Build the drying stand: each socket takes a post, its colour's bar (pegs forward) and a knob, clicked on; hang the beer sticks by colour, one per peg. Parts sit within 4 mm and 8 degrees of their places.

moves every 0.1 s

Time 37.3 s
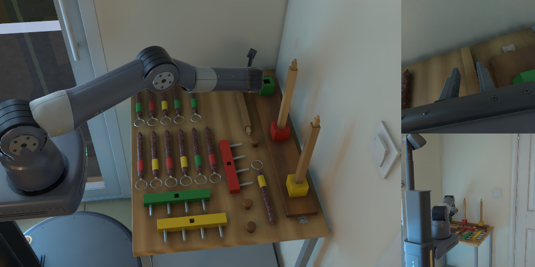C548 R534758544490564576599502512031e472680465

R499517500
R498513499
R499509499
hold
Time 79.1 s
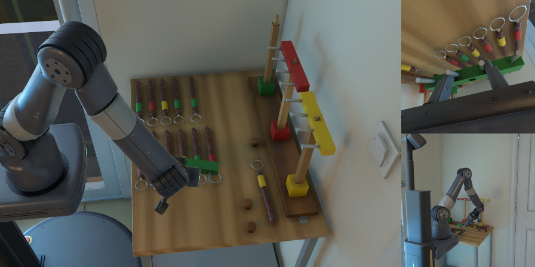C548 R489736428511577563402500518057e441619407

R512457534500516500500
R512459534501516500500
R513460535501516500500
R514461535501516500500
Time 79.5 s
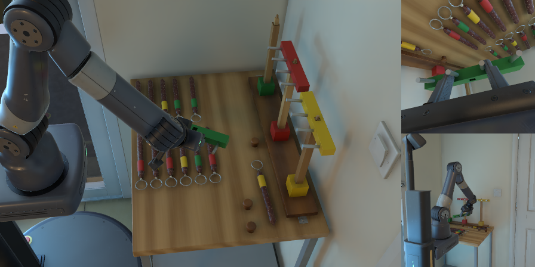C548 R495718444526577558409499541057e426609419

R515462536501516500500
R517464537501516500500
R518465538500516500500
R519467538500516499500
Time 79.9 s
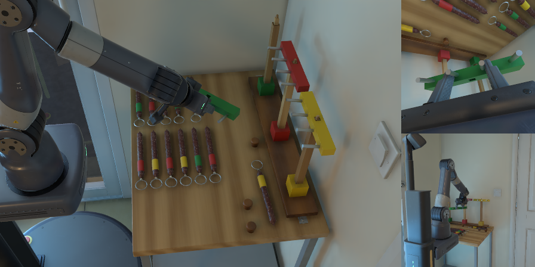C548 R503703460539578549422499562057e414605427

R519471536501515499500
R519475534501514500500
R519478533501513500500
R520480533501513500500
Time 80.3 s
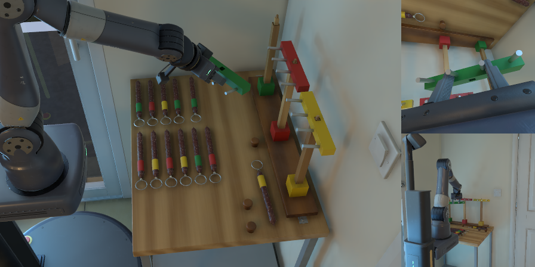C548 R511692475549578540437500577057e412604431

R520482533501513500500
R521484533501514500500
R523485534501514500500
R526486537500515500500
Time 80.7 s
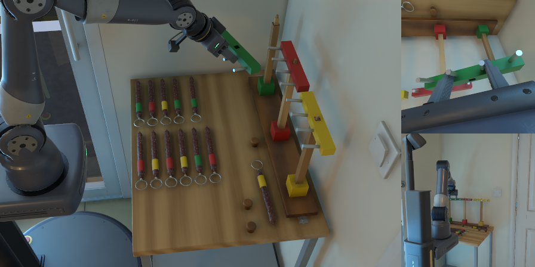C548 R521685490555578529454500589057e418607439

R528486540500516499500
R530487542501517499500
R530489540501516500500
R530491540501515500500
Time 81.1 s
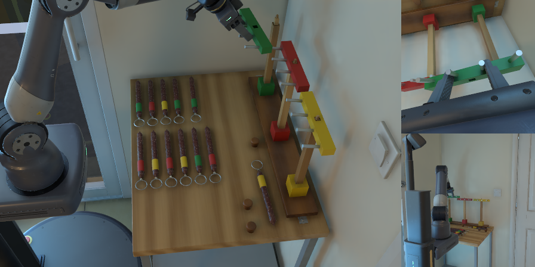C548 R534680508560578514477500597057e431616453

R531492540501512499500
R530493540500507498500
R528494538
R521498529501500499500
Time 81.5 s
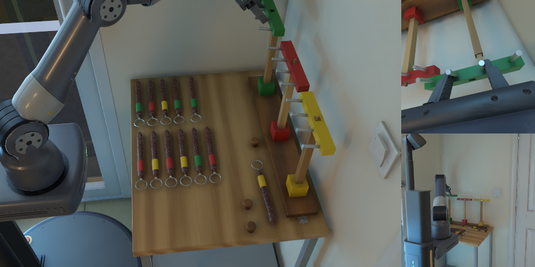C548 R548679526562578506489501599057e445634469

R514502520
R507501509
hold
R499497499
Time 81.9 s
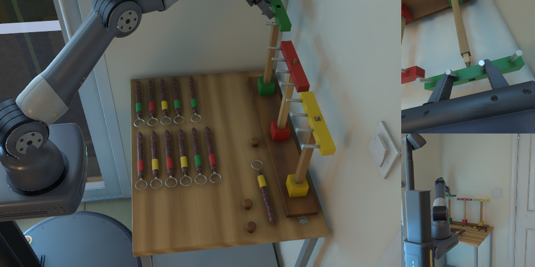C548 R552680532562578507489500599057e450644474

hold
hold
hold
R499498498
R499498497
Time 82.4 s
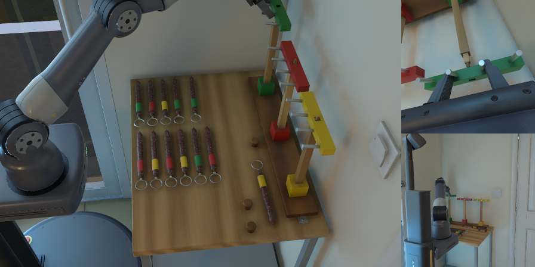C548 R552680532562578507489500599057e450644474

hold
hold
hold
R498501498500500499500
R498504498
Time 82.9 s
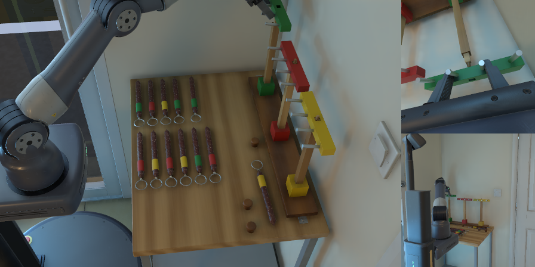C548 R552680531563578507489500599057e450643473

R498506498500500499500
R498506499
R499505499
R501504499
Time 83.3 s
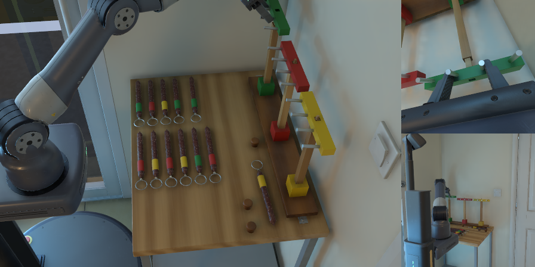C548 R551683531563577507489500599057e449642473

R501504498
R500503498
hold
R498499499
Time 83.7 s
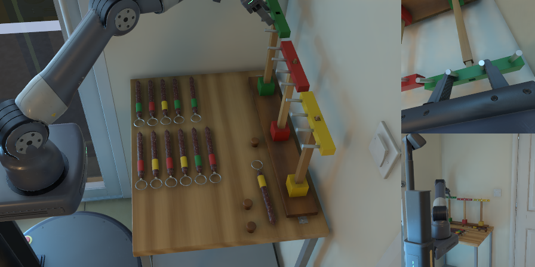C548 R552685531563577507489501599057e450642473

hold
R499498499
R499499499
R499504499
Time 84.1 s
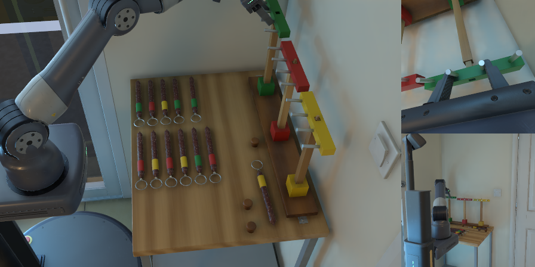C548 R552685531563577507489501599057e449642473

R499508499
R499508499
R499507498500500500513
R499503498
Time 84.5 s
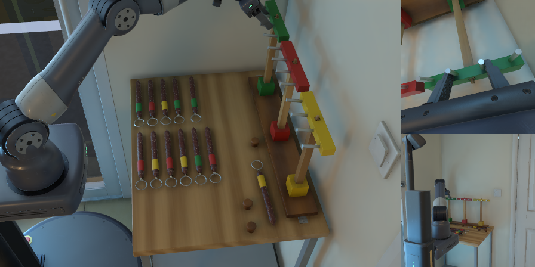C548 R552689531563577507489501599063e449642473

hold
hold
hold
hold
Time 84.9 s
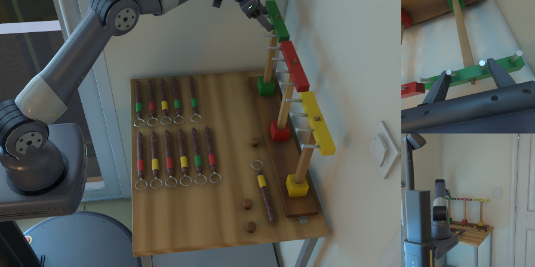C548 R552690531563577507489501599070e449642473

R488486497
R476472494500501501470
R471463485501503501500
R474467474501504502500
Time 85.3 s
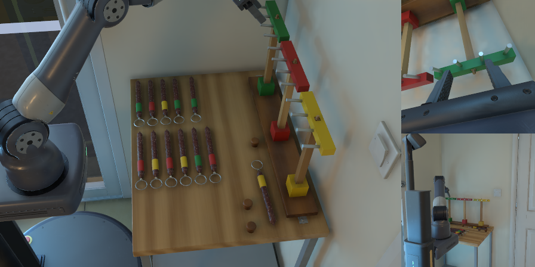C548 R544680528563578506491500600057e443632470

R485482461500503503500
R496498451500503503500
R503515449500504502500
R504525453500504502500
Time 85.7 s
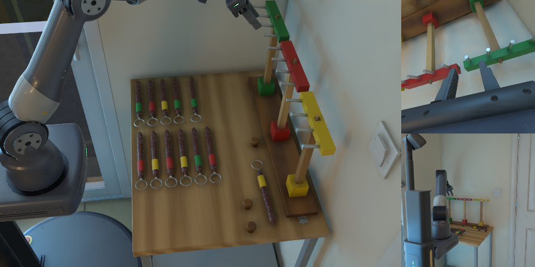C548 R541678510560580503496499600040e437622458

R505534458499504503500
R505538463500504503500
R504543467500504502500
R503545468500504502500
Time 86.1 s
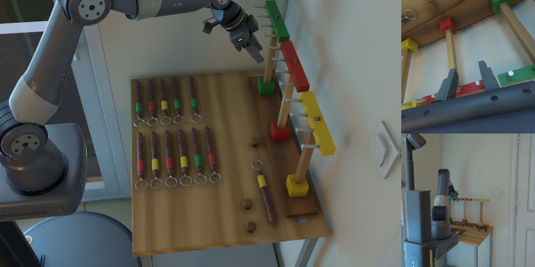C548 R543695493557582499502499600040e440621453

R503545471500503502500
R503546473500503502500
R502548475500504503500
R502547477500504503500
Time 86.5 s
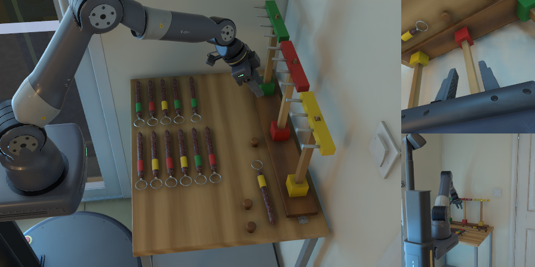C548 R545716481554584496507500600040e446625451

R501548479500503502500
R501550481500503502500
R501549486500503502500
R500547491500504502500
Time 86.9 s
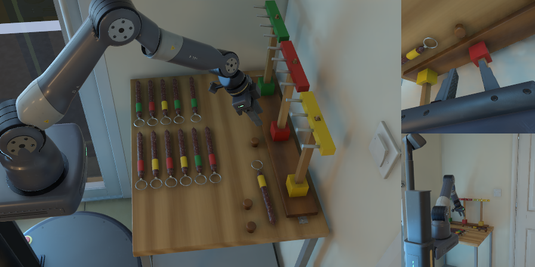C548 R545738474551586494512500599040e455634452

R499539495
R499526498500501500500
R499513499
hold
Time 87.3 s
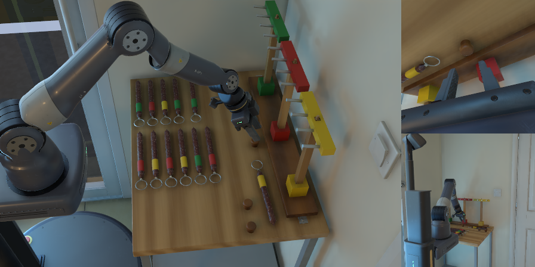C548 R545751472549587492515500599040e460641454

hold
hold
R499499499
R499506500
R499517501500501501500
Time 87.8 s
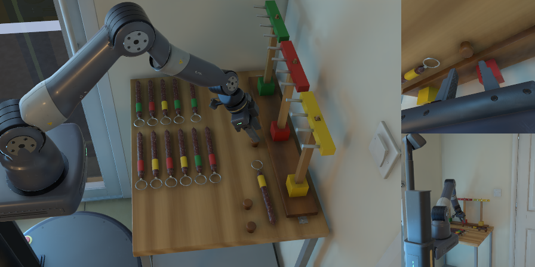C548 R545753473549587492515500599040e461642454

R500523501
R500522501
R499518500
R499513499
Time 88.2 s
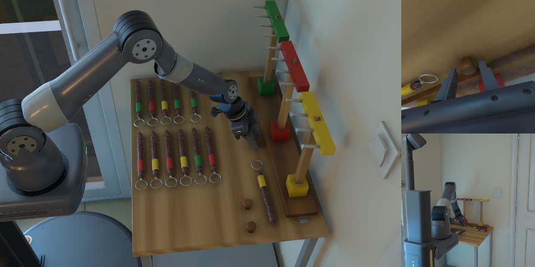C548 R545763473548587492516501599040e464648456

R499507499
R499503499
hold
hold
R499499499500500500485
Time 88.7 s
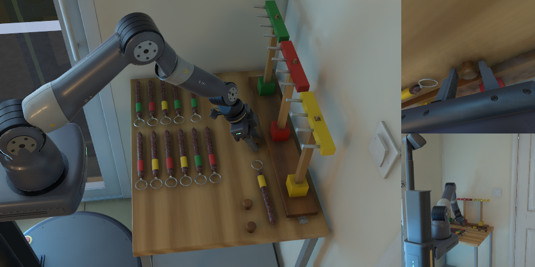C548 R545764473549587492516501599040e465650456

hold
hold
hold
hold
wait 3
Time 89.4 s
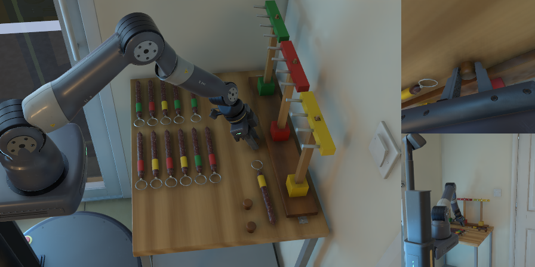C548 R545764473548587492516501599027e465650456

R499482498501499500500
R499465496
R498455492500499500500
R497452489500498500500
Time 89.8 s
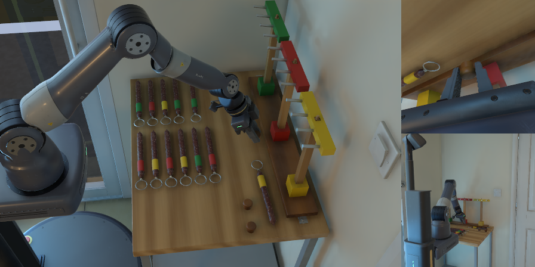C548 R545752472549587493514500599027e461641453

R497449487500498500500
R497451486500498500500
R498450486500498500500
R498451485500498500500
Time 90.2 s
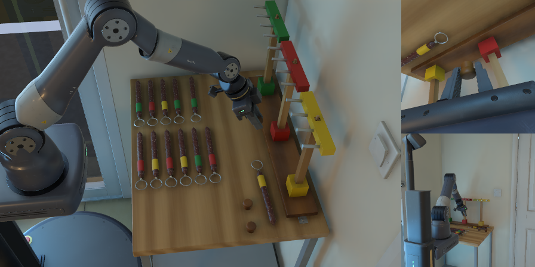C548 R544730466549587495511500599027e452628446

R498451485500498500500
R498451485500498500500
R500451484500498501500
R501450483500498500500
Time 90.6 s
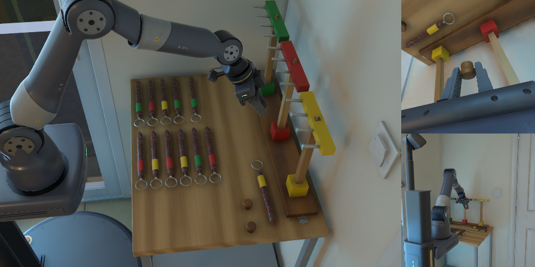C548 R544709460549587497507500600027e443619440

R502452482500498500500
R503453481500498500500
R506454480499498500500
R509454478499498500500
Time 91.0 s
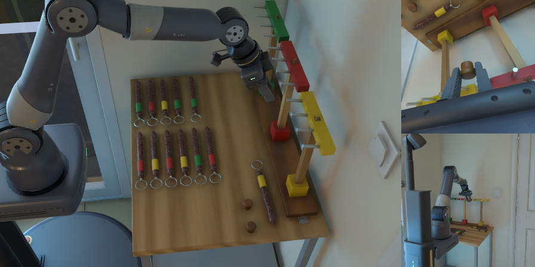C548 R546688452549587498504500600027e437615435

R515461475500498500500
R522466471500498500500
R529479469500498500500
R535490468
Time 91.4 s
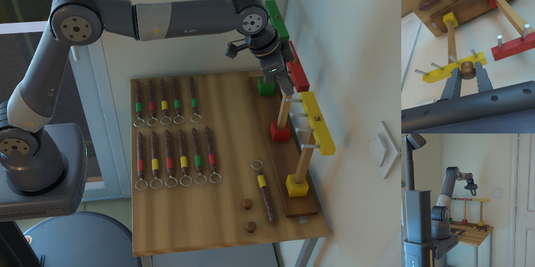C548 R555674440548587500501500600027e443618431

R536503471500498500500
R534510475
R525514482500499499500
R515514489
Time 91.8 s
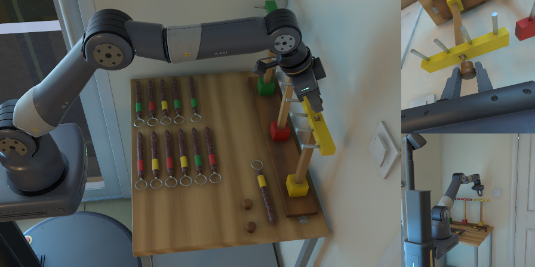C548 R569678429548588501498500600027e456629427

R506508495
hold
hold
hold
hold
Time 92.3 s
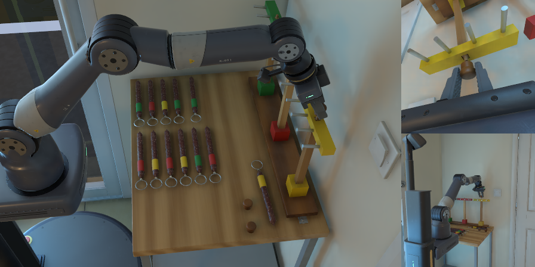C548 R571680428549587501498500600027e458631426

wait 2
R498499501
hold
R499499500
hold
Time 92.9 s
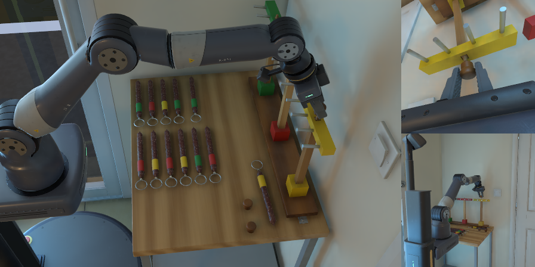C548 R571680428549587501498500600027e458631426

hold
R498502499500499500490
R498504499500499500490
R500504499500500500490
R501504499
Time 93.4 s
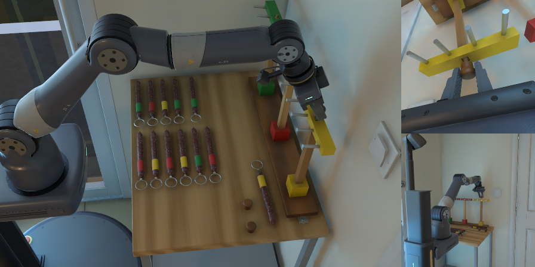C548 R571681428549587501498500600026e458631426

R500504499
R499503499
R498501500
hold
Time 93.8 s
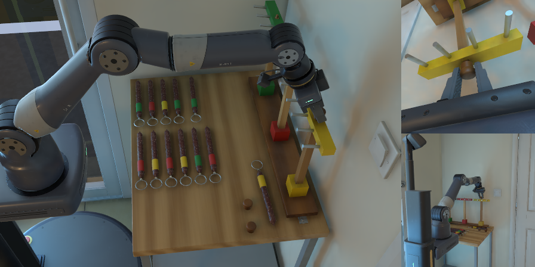C548 R571683428549587501498500600026e458631426

hold
hold
R499502499
R499505499
R499507499
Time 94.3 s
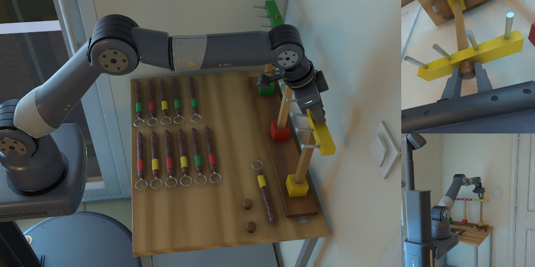C548 R571684428549587501498500600026e458631426

R499508500
R499510500
R499512500
hold
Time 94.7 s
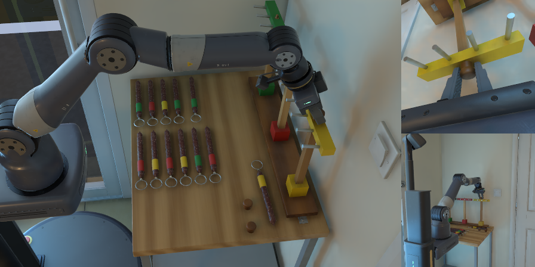C548 R571684428550586501498500600026e458630426

R499511500
R500506500
R500500500
R499497500
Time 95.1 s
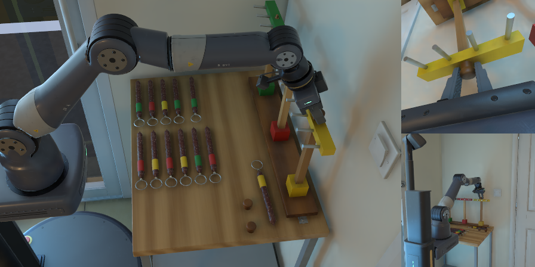C548 R571684428549587501498500600026e458631426

R499495499
R498494499
hold
hold
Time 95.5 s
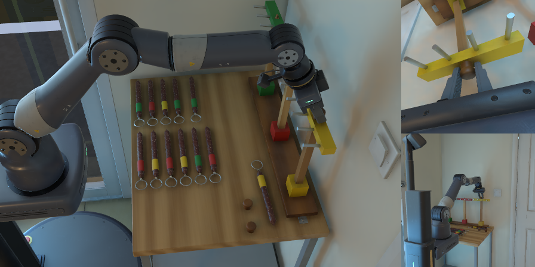C548 R571683428549587501498500600026e458631426

R499498500
hold
R500499500500500501500
R501501501500500502500
R500502501
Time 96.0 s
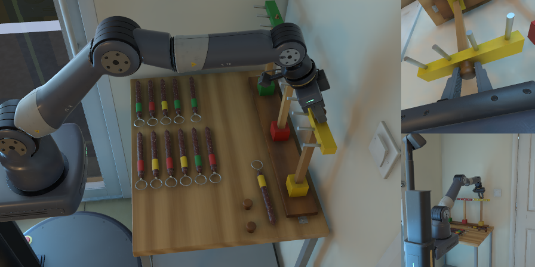C548 R572684428547588501498500600026e459633426

R498502500
R497500499
R497499499501500499514
hold
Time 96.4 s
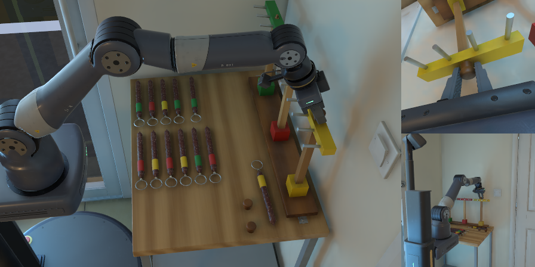C548 R572684428548588501498500600026e459632426

hold
hold
hold
hold
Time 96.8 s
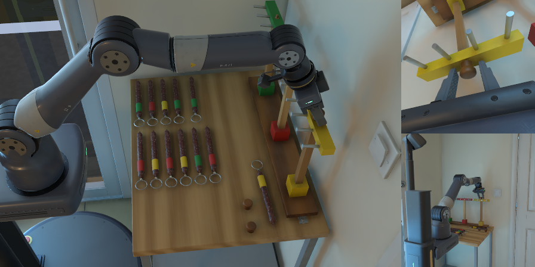C548 R571684428548588501498499600040e459632426

R488489499500501500500
R475480497500503500500
R462483494499507499500
R455497492499510499500
